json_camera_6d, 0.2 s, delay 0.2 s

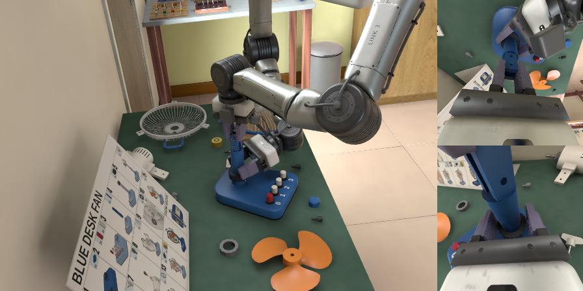R 54 57 1221, -85 51 -15, -42 -47 77, 55. L 44 -32 1161, 9 83 56, 89 18 -41, 21. Base. Camera 812, -9 -83 -55
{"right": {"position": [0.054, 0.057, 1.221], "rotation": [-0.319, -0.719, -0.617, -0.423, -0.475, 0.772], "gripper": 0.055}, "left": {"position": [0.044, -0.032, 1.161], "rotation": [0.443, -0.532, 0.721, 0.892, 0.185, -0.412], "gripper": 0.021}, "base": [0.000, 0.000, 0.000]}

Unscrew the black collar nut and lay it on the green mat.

{"right": {"position": [0.054, 0.057, 1.219], "rotation": [-0.175, -0.664, -0.727, -0.936, -0.116, 0.332], "gripper": 0.045}, "left": {"position": [0.044, -0.029, 1.161], "rotation": [0.443, -0.530, 0.723, 0.892, 0.184, -0.412], "gripper": 0.000}, "base": [0.000, 0.000, 0.000]}
